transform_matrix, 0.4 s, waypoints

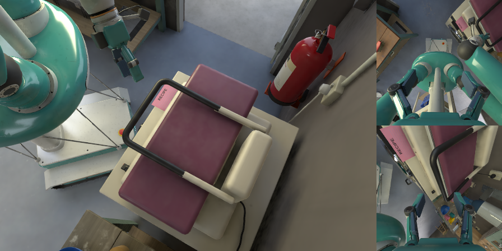R 364 -243 249, 14 -60 -79, 38 -70 60, 65. L 304 -4 547, 0 0 -100, 0 -100 0, 96. Camera 390 -637 827, 12 35 -93, 96 -28 2
right matrix: 0.914 0.379 0.142 0.364 0.385 -0.704 -0.597 -0.243 -0.126 0.600 -0.790 0.249; gripper: 0.065
left matrix: 1.000 -0.001 0.002 0.304 -0.001 -1.000 0.000 -0.004 0.002 0.000 -1.000 0.547; gripper: 0.096

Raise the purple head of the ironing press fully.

right matrix: 0.859 0.457 0.229 0.388 0.470 -0.529 -0.707 -0.273 -0.202 0.715 -0.669 0.190
left matrix: 1.000 -0.001 0.002 0.304 -0.001 -1.000 -0.001 -0.004 0.002 0.001 -1.000 0.547
